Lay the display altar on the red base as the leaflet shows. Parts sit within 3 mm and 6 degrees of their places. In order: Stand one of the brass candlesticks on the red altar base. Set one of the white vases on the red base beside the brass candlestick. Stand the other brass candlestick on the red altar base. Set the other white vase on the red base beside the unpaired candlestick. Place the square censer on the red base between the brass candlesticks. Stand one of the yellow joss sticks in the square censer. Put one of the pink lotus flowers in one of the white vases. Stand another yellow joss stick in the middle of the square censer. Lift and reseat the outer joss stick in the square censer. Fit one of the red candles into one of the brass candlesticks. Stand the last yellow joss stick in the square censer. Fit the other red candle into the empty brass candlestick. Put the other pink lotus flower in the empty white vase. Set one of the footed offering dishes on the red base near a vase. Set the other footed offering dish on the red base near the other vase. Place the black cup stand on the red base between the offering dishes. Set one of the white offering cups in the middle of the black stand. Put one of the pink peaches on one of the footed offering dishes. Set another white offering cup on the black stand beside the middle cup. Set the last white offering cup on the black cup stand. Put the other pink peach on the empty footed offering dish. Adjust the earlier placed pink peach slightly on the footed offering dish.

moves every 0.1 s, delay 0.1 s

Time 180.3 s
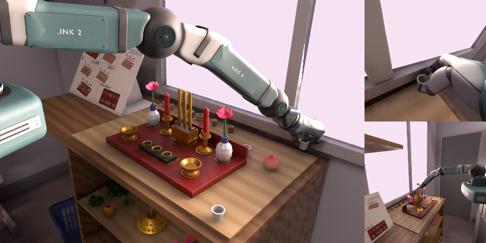C525 R596610459514586548599493484011t515529624i515566625m506544566e491521406

R499500500
R495497494
R488492485500501500500m500501499
R477490475500503500500
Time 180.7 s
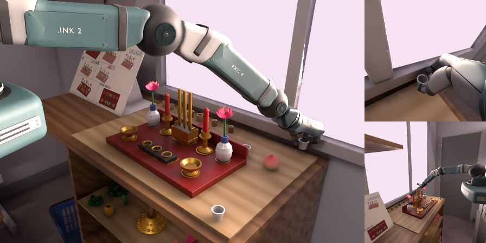C525 R595609457514586548598493484011t515529624i515566625m507544564e492514406

R468491466500503501500
R462492463500503501500
R458493464500503501500
R456494467500503501500
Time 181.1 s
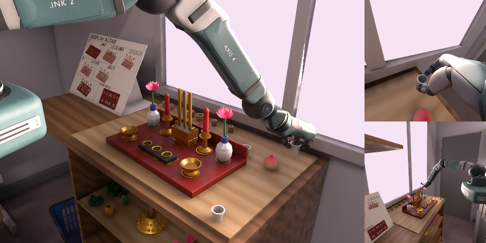C525 R580605443516586548598493479011t515529624i515566625m507544563e490493401

R454494470500503501500
R452495474
R450496478500501501500
R448496484
